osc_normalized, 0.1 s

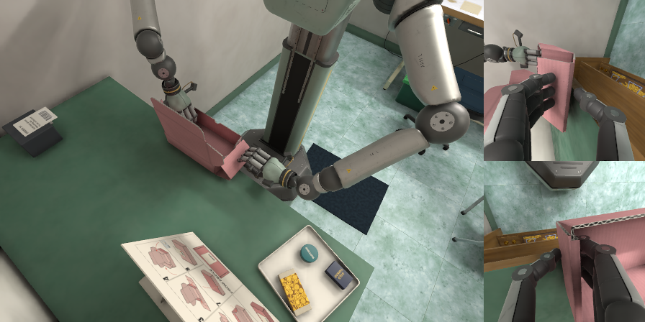R 450 -181 801, -2 24 -97, -2 97 24, 5, tips 0 -12 145, 23 10 147, 0 10 147, -23 11 146. L 440 107 817, 5 -96 -29, -1 29 -96, 28, tips 0 24 145, 23 -22 147, 0 -22 146, -23 -22 147. Base. Camera 867 364 1577, -46 -30 -84, -63 78 7

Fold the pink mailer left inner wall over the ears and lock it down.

[0.000, 0.000, 0.000, 0.000, 0.000, 0.000, 1.00, 0.000, 0.000, 0.000, 0.000, 0.000, 0.000, 0.000, 0.000, 0.000, 0.000, 0.000, 0.000, 0.002, -0.039, 0.043, 0.075, 0.003, -0.002, 0.55, 0.000, 0.000, 0.000, 0.000, 0.000, 0.000, 0.000, 0.000, 0.000, 0.000, 0.000, 0.000, 0.000, 0.000, 0.000]
